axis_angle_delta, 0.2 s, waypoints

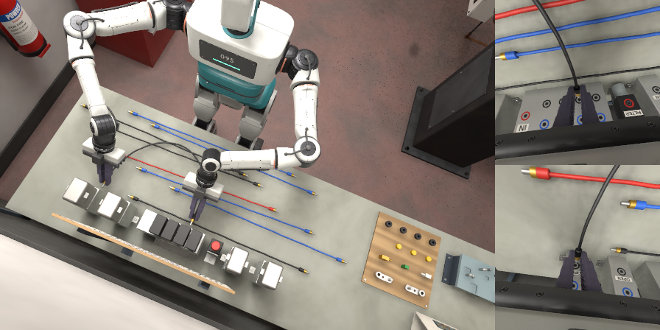R 635 -257 60, 48 0 -88, 0 100 0, 12. L 626 92 62, 58 1 -81, -2 100 0, 12. Base. Camera 781 214 1241, -33 -1 -94, -37 92 12

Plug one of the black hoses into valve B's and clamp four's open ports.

right position: 0.0 -0.1 0.1; rotation: 0.22 -0.81 -0.54 0.3; gripper: 0.0
left position: -0.1 0.0 0.1; rotation: -0.11 -0.93 0.35 0.1; gripper: 0.0
base: 0.0 0.0 0.0
